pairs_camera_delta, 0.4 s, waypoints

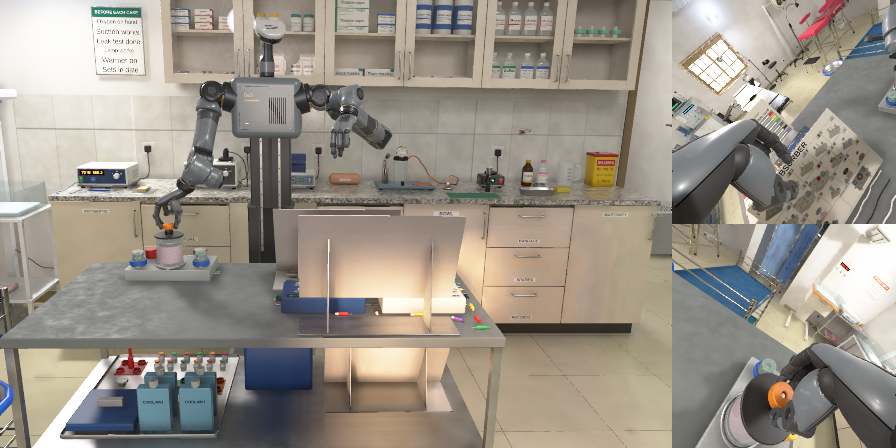R -575 3 1928, -1 97 23, -100 -3 8, 29, tips 15 23 123, 26 70 124, 6 69 124, -13 42 57. L 10 -245 1941, -1 97 23, 27 -22 94, 12, tips 17 -27 123, 25 -66 125, 6 -44 75, -13 -40 67. Base. Camera 656, 2 -97 -24

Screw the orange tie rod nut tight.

R: position x=+0 y=-1 z=+0 rotation rx=+0.3 ry=+1.0 rz=+0.4 grip=-15 thumb thumb_x=+4 thumb_y=+11 thumb_z=-2 index index_x=+0 index_y=-4 index_z=-1 middle middle_x=+0 middle_y=-4 middle_z=-1 ring ring_x=+0 ring_y=+1 ring_z=+0 | L: position x=-1 y=+0 z=+0 grip=+1 thumb thumb_x=+0 thumb_y=+0 thumb_z=+0 index index_x=+0 index_y=+0 index_z=+0 middle middle_x=+0 middle_y=+0 middle_z=+0 ring ring_x=+0 ring_y=+0 ring_z=-1 | base forward=+0 left=+0 turn_left=+0.0
